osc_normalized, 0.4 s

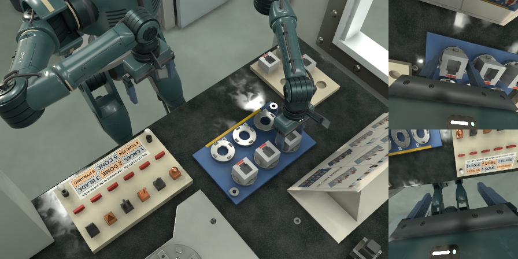R 333 -117 256, 0 0 -100, 0 -100 0, 110. L 619 139 56, 9 0 -100, -8 -100 0, 66. Base. Camera 904 -463 1085, -41 34 -85, 67 74 -2

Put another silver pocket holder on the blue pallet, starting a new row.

[0.000, 0.000, 0.000, 0.000, 0.000, 0.000, -1.00, 0.000, 0.000, 0.089, 0.000, 0.000, 0.000, -0.19, 0.000, 0.000, 0.000]
